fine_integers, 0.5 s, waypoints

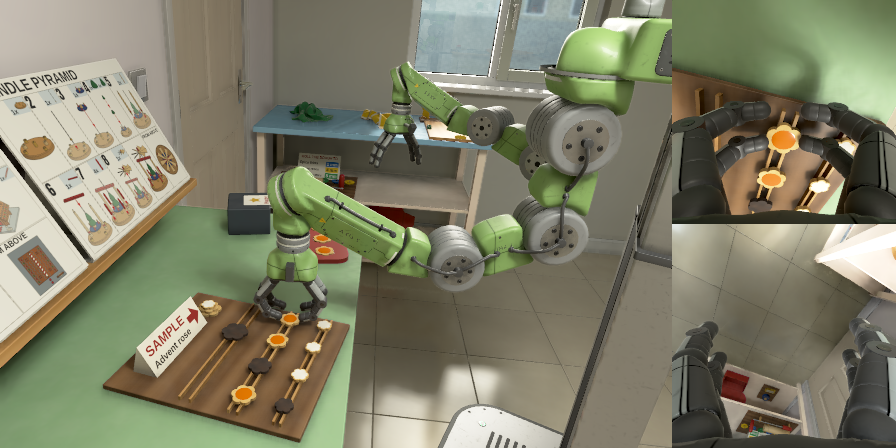R 594 -329 130, 0 0 -100, 60 80 0, 126, tips 18 -74 147, 18 74 147, -18 74 147, -18 -74 147. L 471 413 16, 0 0 -100, -88 -47 0, 26, tips 19 22 130, 18 -20 130, -18 -23 130, -18 23 131. Base. Camera 25 1065 566, 44 -80 -41, -86 -50 5
59408,-32942,12979,9986,29765,-2,12610,1842,-7386,14667,1842,7367,14672,-1842,7367,14672,-1842,-7367,14672,47104,41337,1646,-26916,16102,1,2576,1855,2209,13039,1842,-1966,13027,-1842,-2270,13036,-1842,2301,13075,0,0,0

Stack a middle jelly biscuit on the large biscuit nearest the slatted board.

59411,-32919,12987,9986,29767,0,12610,1842,-7381,14669,1842,7362,14675,-1842,7362,14675,-1842,-7362,14675,47137,41321,3384,-26916,16103,-1,2158,1802,2141,12955,1842,-1631,12923,-1842,-1770,12836,-1842,1801,12875,-3,6,2
